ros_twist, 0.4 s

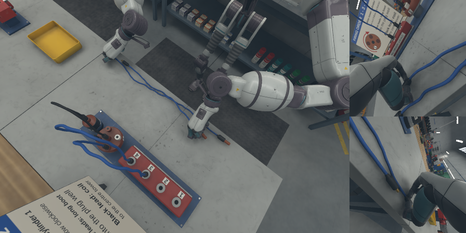R 720 -374 5, 0 -58 -81, 100 0 0, 2, tips 24 42 133, 27 73 135, 9 56 79. L 749 258 19, 2 42 -91, -100 5 0, 5, tips 24 -40 132, 27 -75 135, 9 -56 78. Base. Camera 994 231 719, -31 -16 -94, -64 77 8

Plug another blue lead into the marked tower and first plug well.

right_twist: {linear: {x: 0.003, y: 0.001, z: 0.007}, angular: {x: 0.00, y: 0.00, z: 0.00}}
right_gripper: {position: 0.000}
right_thumb: {thumb_x: 0.000, thumb_y: -0.016, thumb_z: 0.009}
right_index: {index_x: -0.003, index_y: 0.016, index_z: 0.009}
right_middle: {middle_x: 0.000, middle_y: -0.001, middle_z: -0.003}
left_twist: {linear: {x: -0.002, y: -0.041, z: 0.057}, angular: {x: -0.71, y: 0.02, z: 0.00}}
left_gripper: {position: 0.000}
left_thumb: {thumb_x: 0.000, thumb_y: -0.006, thumb_z: -0.005}
left_index: {index_x: -0.002, index_y: 0.008, index_z: -0.005}
left_middle: {middle_x: 0.000, middle_y: 0.000, middle_z: 0.000}
cmd_vel: {linear: {x: 0.000, y: 0.000}, angular: {z: 0.000}}
